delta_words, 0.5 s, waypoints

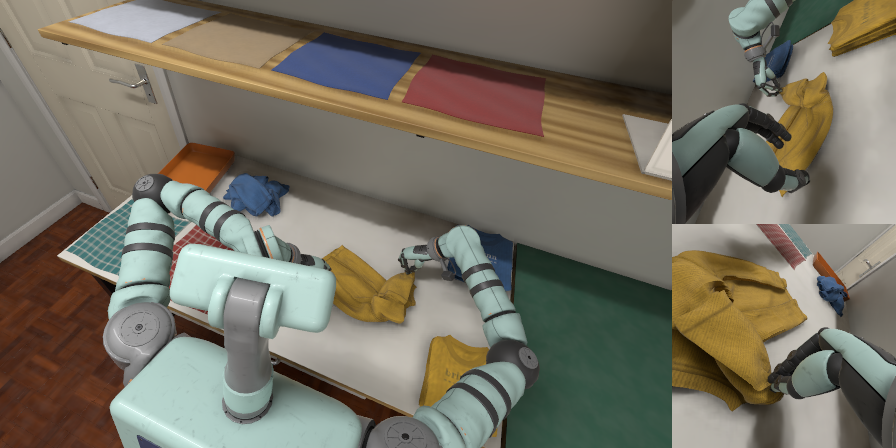R 245 799 561, -1 100 0, -89 -1 46, 0, tips 10 34 105, 17 36 103, 3 44 104. L -21 689 436, 0 100 1, -89 0 -46, 40, tips 13 -13 104, 18 -66 106, 3 -66 106. Base. Camera 1641, 4 74 67, 100 -5 0

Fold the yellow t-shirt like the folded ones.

R right 4 down 17 away 8 tipaway 0t509540474i498480486m501487493 L right 0 close 1t500500500i501500500m499499500 B500500500
